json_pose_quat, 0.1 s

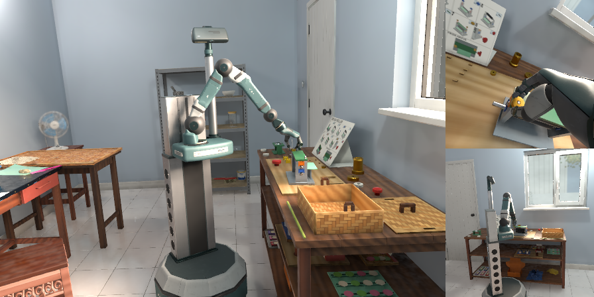R 299 491 163, -17 19 -97, 73 68 1, 19, tips 10 29 123, 24 59 125, 8 67 125. Base. Camera 1684 -711 543, -86 47 -20, 48 87 -5
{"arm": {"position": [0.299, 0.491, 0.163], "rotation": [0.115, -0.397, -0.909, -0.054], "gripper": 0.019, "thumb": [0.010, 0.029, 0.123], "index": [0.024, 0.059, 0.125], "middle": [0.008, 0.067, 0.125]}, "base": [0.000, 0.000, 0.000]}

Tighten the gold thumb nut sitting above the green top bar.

{"arm": {"position": [0.303, 0.487, 0.161], "rotation": [0.132, -0.420, -0.896, -0.061], "gripper": 0.004, "thumb": [0.021, 0.056, 0.113], "index": [0.022, 0.051, 0.121], "middle": [0.006, 0.050, 0.119]}}
